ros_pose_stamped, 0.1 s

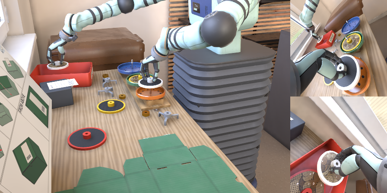R 691 -252 103, 0 0 -100, 99 -14 0, 18, tips 13 24 104, 20 55 105, 5 55 105. L 344 90 101, 0 -1 -100, -58 81 0, 18, tips 13 -23 104, 21 -52 106, 6 -54 105. Base. Camera 671 1127 529, -25 -87 -42, -96 29 -2
right_pose: {position: {x: 0.6910, y: -0.2516, z: 0.1035}, orientation: {x: 0.755, y: 0.656, z: -0.001, w: 0.000}}
right_gripper: {position: 0.0177}
right_thumb: {thumb_x: 0.0132, thumb_y: 0.0242, thumb_z: 0.1042}
right_index: {index_x: 0.0204, index_y: 0.0545, index_z: 0.1053}
right_middle: {middle_x: 0.0048, middle_y: 0.0546, middle_z: 0.1052}
left_pose: {position: {x: 0.3442, y: 0.0905, z: 0.1014}, orientation: {x: 0.305, y: -0.952, z: 0.003, w: 0.002}}
left_gripper: {position: 0.0175}
left_thumb: {thumb_x: 0.0126, thumb_y: -0.0226, thumb_z: 0.1042}
left_index: {index_x: 0.0214, index_y: -0.0520, index_z: 0.1056}
left_middle: {middle_x: 0.0060, middle_y: -0.0536, middle_z: 0.1053}
base: {forward: 0.0000, left: 0.0000, turn_left: 0.000}

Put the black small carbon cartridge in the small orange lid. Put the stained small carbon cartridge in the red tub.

right_pose: {position: {x: 0.6911, y: -0.2518, z: 0.0917}, orientation: {x: 0.755, y: 0.656, z: -0.001, w: 0.000}}
right_gripper: {position: 0.0027}
right_thumb: {thumb_x: 0.0149, thumb_y: 0.0441, thumb_z: 0.0973}
right_index: {index_x: 0.0185, index_y: 0.0431, index_z: 0.1015}
right_middle: {middle_x: 0.0047, middle_y: 0.0456, middle_z: 0.1014}
left_pose: {position: {x: 0.3446, y: 0.0897, z: 0.0911}, orientation: {x: 0.305, y: -0.952, z: 0.003, w: 0.002}}
left_gripper: {position: 0.0025}
left_thumb: {thumb_x: 0.0166, thumb_y: -0.0446, thumb_z: 0.0962}
left_index: {index_x: 0.0181, index_y: -0.0402, index_z: 0.1017}
left_middle: {middle_x: 0.0049, middle_y: -0.0449, middle_z: 0.1014}
